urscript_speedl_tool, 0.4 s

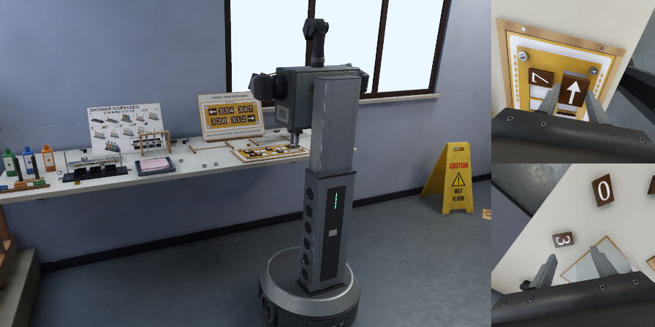R 457 568 2336, 0 100 -1, -19 -1 -98, 63. L 289 597 2000, -1 100 0, 35 0 -94, 47. Base. Camera 646, 0 34 94, 100 1 0

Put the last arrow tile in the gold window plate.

speedl(in_tool([0.022, -0.034, 0.035, 0.00, 0.00, 0.05]), a=5) # right
rq_move(110) # right
speedl(in_tool([0.000, -0.001, 0.012, 0.00, 0.00, 0.00]), a=5) # left
rq_move(170) # left
set_base([0.000, 0.000, 0.000])
